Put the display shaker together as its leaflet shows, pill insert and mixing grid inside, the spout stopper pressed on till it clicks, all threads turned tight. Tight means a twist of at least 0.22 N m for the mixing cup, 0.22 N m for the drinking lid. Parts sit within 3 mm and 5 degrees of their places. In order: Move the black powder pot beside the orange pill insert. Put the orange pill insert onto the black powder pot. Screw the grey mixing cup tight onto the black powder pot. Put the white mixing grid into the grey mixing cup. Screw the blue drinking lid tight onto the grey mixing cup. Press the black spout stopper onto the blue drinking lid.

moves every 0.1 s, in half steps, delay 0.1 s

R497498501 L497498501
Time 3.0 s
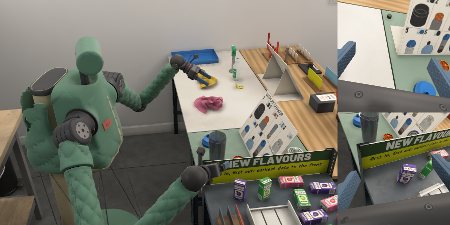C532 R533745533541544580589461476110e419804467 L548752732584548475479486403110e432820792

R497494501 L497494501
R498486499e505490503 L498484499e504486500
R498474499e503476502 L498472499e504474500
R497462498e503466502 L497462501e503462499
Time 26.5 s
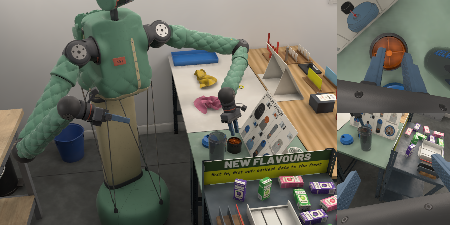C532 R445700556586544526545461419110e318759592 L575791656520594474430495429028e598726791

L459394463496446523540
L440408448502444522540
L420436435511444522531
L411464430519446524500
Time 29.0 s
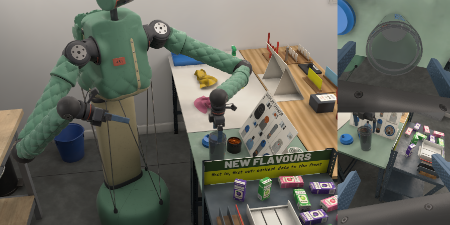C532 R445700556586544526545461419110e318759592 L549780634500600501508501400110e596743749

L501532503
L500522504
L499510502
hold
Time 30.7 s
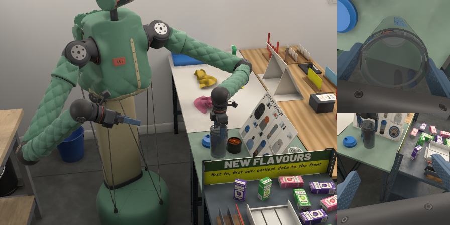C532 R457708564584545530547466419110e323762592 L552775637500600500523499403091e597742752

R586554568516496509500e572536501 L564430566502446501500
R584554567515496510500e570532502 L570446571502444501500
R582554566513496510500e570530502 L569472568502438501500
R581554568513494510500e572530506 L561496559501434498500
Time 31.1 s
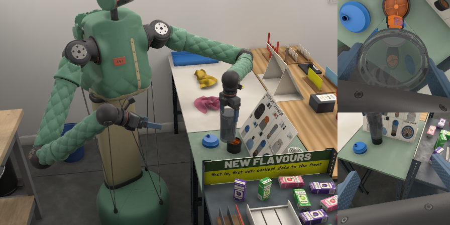C532 R476720578579547539553480417110e336769592 L567762650500600500561500421091e600732767

R578558569511494509500e573532509 L539520540501444498500
R579560567509496509500e571532512 L521534523500460500500
R576560565507496508500 L507534508500480500500
R575560567505496507500 L499522502
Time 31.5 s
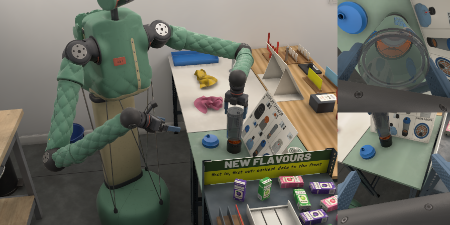C532 R494733592574549545557490418110e350776594 L575767658500600500585500448091e600728780

R575564567503496504500 L496512500
R573564566501494503500
R572566563501494503500e568534531
R573570561499492502500e569534536
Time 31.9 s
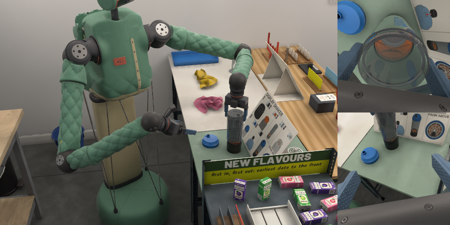C532 R511748606571551550560494421110e363782598 L575770658500600500586500449091e600729781

R572572560500492500500
R574572557501492498500
R571574553502490497500
R572578552504488497500
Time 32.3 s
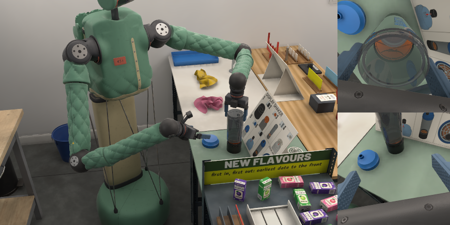C532 R528764619567550554565494425110e376789606 L575770658500600500586500449091e600729781

R573578550505488496500e569528545
R571578549507488495500
R570580551510488494500
R571578549510488494500
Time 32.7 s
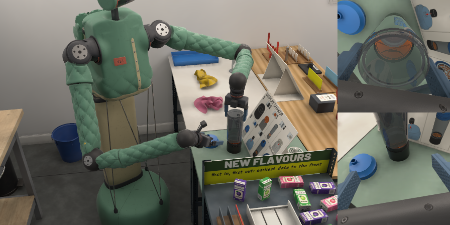C532 R545782630563545563572496431110e389795615 L575770658500600500586500449091e600729780

R570576551510488494500
R566572550512490495500e577512554
R557562550511492497500
R545548546508494498500
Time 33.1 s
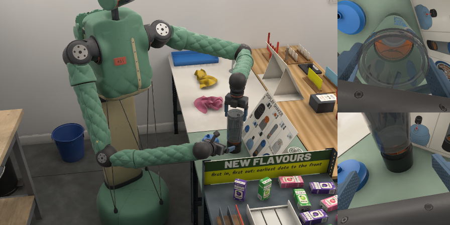C532 R560799640559537572578499437110e404798626 L575770658500600500586500449091e600729780

R529530534
R515516522
R505504507500500500500
hold
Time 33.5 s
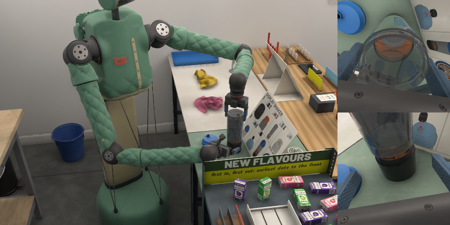C532 R566805647557534574579500439110e411799632 L575770658500600500586500449091e600729780

hold
R497496501
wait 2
R497494501 L496494500
R495494502 L494494499
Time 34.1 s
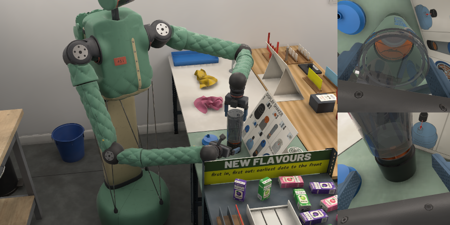C532 R566805647557534575579500439110e411799632 L575770658500600500586500449091e600729780

R495494502
hold
hold
R505504507
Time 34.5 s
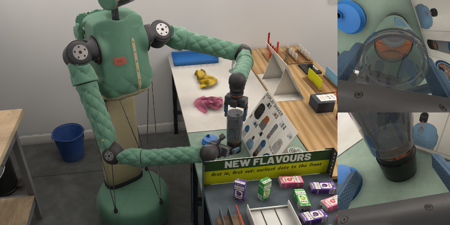C532 R566805647557534575579500439110e411799632 L575770658500600500586500449091e600729780

R515512518
R525518530
R529524539
R529528542
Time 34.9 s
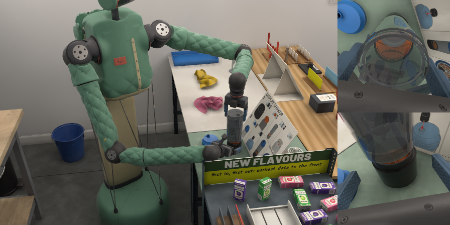C532 R570808651557534575580500439110e414799634 L575770658500600500586500449091e600729780

R528526541e539500533
R519518531
R512512523
R504504509
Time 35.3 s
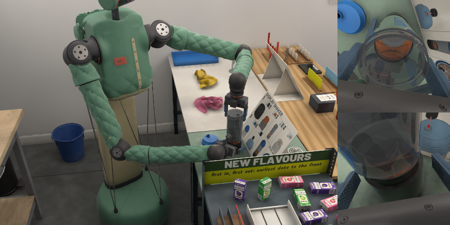C532 R576814659557534575580500439110e420800640 L575770658500600500586500449091e600729780

hold
hold
R497496501500500500493
hold
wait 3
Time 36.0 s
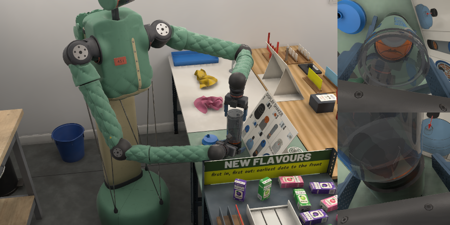C532 R577815660557534575579500439110e420800641 L575770658500600500586500449091e600729780

R496496500500500500493
hold
R497498501500500500493
hold
